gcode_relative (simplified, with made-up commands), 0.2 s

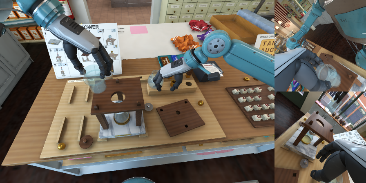R 471 -157 942, 0 0 -100, 25 97 0, 35, tips 15 22 124, 24 72 126, 7 72 126. L 430 92 1088, 0 0 -100, 25 97 0, 44, tips 15 -16 124, 24 -75 125, 7 -75 125. Base. Camera 158 -7 1320, 63 -6 -78, -10 -100 0

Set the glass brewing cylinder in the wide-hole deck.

T1 G91 G1 X0.0 Y0.0 Z0.0 A0.0 B0.0 C0.0 S35.0
T2 G91 G1 X-1.0 Y-30.4 Z-9.1 A0.0 B0.0 C0.0 S29.1
